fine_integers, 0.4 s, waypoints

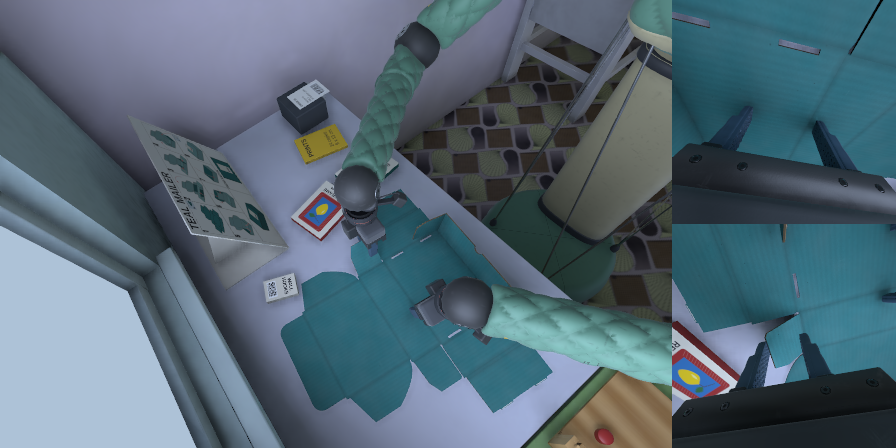R 777 -203 68, 1 9 -100, 14 99 9, 41. L 747 -16 17, -5 -34 -94, 99 -15 0, 80. Base. Camera 988 109 839, -21 -45 -87, -79 60 -12
77708,-20303,6808,2246,31231,1373,4116,74695,-1578,1723,21902,18828,-3853,7968,0,0,0

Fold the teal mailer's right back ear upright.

78579,-14192,8344,1886,31233,1612,3956,74182,-1774,110,21939,18842,-3927,8000,-3,8,0
